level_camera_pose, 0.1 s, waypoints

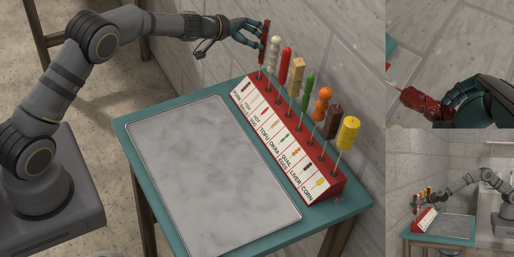R 180 906 1063, 86 42 -29, 33 -2 94, 25, tips 13 19 105, 20 55 106, 5 58 105. Base. Camera 1099, 0 77 64, 100 0 0
R545727516586542471533498594025t500500500i500500500m500500500 B500500500

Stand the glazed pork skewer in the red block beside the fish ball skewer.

R545728516586541471533497594010t501506499i499495499m500498500
